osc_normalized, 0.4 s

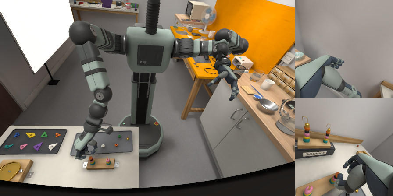R 596 -269 95, 26 19 -95, 56 -83 -1, 10, tips 15 23 91, 14 56 92, 6 36 62, -8 33 55. L 456 261 351, 60 -61 -52, -68 -73 8, 81, tips 13 10 103, 18 -89 104, 3 -89 105, -11 -90 102. Base. Camera 861 -95 682, -72 11 -68, 7 99 9

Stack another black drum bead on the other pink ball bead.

[-0.002, 0.001, 0.031, 0.000, 0.000, 0.000, 0.74, 0.000, 0.000, 0.000, 0.000, 0.000, 0.000, 0.000, 0.000, 0.000, 0.000, 0.000, 0.000, 0.002, 0.000, -0.001, 0.000, 0.000, 0.000, -1.00, 0.000, 0.000, 0.000, 0.000, 0.000, 0.000, 0.000, 0.000, 0.000, 0.000, 0.000, 0.000, 0.000, 0.000, 0.000]
